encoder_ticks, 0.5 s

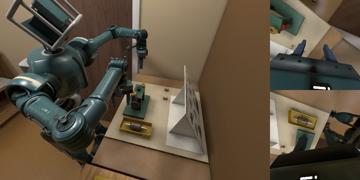R joints 101 31 -84 114 -76 96 149, 366 -74 221, 0 1 -100, -90 -43 0, 60. L joints 111 70 -97 110 -79 99 56, 407 335 222, 1 0 -100, -26 97 0, 60. Torso joints 440. Base. Camera 512 -564 715, -12 77 -63, 99 17 2
3194,2396,1096,3348,1178,3144,3749,60,3307,2840,945,3300,1144,3175,2684,60,440,0,0,2048

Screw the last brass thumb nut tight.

done
